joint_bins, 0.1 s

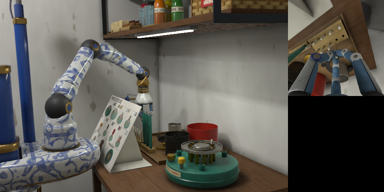R joints -45 40 -30 86 22 59 -20, 534 226 123, 1 0 -100, 87 50 1, 2, tips 0 -8 146, 9 5 146, -9 5 147. Torso joints 532. Base. Camera -107 -1376 500, 37 92 -14, 93 -38 -3

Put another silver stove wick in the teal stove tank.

137 128 128 122 127 133 120 0 128 128 128 128 128 128 128 128 128 128 128 128 128
